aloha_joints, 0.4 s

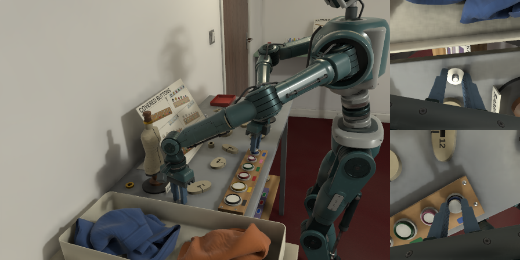R joints 81 -18 -113 80 -104 73 -61, 334 155 48, 15 -4 -99, -27 -96 0, 22. L joints 73 54 -103 48 -78 64 -116, 504 521 16, 0 -1 -100, 95 -31 0, 26. Torso joints 480. Base. Camera 66 1317 661, 38 -83 -40, -92 -38 -8
[1.283, 0.941, -1.806, 0.834, -1.359, 1.117, -2.030, 0.24, 1.414, -0.316, -1.966, 1.389, -1.808, 1.276, -1.073, 0.20, 0.480, 0.000, 0.000, 0.000]

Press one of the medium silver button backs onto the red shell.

[1.275, 0.936, -1.804, 0.822, -1.356, 1.111, -2.037, 0.24, 1.401, -0.316, -1.968, 1.383, -1.820, 1.274, -1.074, 0.00, 0.479, 0.000, 0.000, 0.000]
